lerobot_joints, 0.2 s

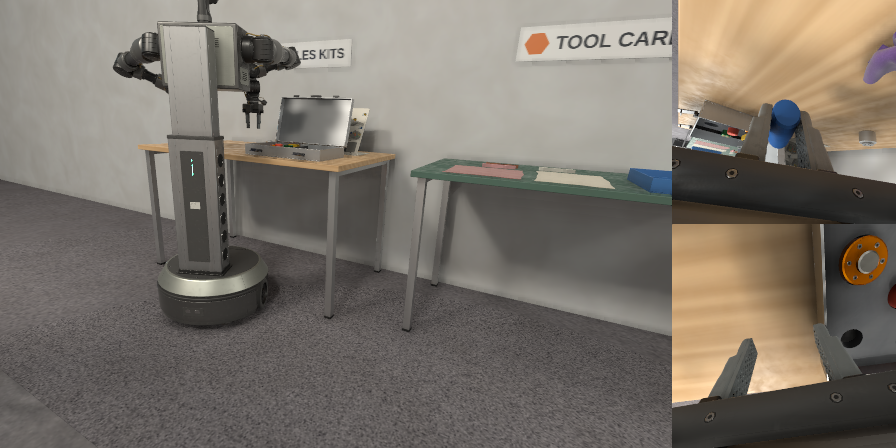R joints 95 13 -115 134 -69 -13 48, 339 -127 941, 0 0 -100, -34 -94 0, 60. L joints 78 56 -109 123 -33 -1 57, 392 177 926, 0 -64 -76, 100 0 0, 25. Torso joints 806. Base. Camera -1728 -738 1007, 96 6 -28, 7 -100 4
{"right_j1.pos": 95.2, "right_j2.pos": 12.6, "right_j3.pos": -115.5, "right_j4.pos": 134.4, "right_j5.pos": -68.6, "right_j6.pos": -13.0, "right_j7.pos": 48.4, "right_grip.pos": 54, "left_j1.pos": 77.8, "left_j2.pos": 55.9, "left_j3.pos": -108.9, "left_j4.pos": 123.1, "left_j5.pos": -33.1, "left_j6.pos": -1.0, "left_j7.pos": 57.2, "left_grip.pos": 23, "t1.pos": 806.5, "forward.pos": 0.0, "left.pos": 0.0, "turn_left.pos": 0.0}

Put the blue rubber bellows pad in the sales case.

{"right_j1.pos": 95.3, "right_j2.pos": 12.5, "right_j3.pos": -115.5, "right_j4.pos": 134.5, "right_j5.pos": -68.7, "right_j6.pos": -13.1, "right_j7.pos": 48.6, "right_grip.pos": 54, "left_j1.pos": 77.9, "left_j2.pos": 56.0, "left_j3.pos": -108.9, "left_j4.pos": 123.2, "left_j5.pos": -33.1, "left_j6.pos": -1.2, "left_j7.pos": 57.2, "left_grip.pos": 20, "t1.pos": 806.5, "forward.pos": -8.4, "left.pos": 0.5, "turn_left.pos": -7.4}
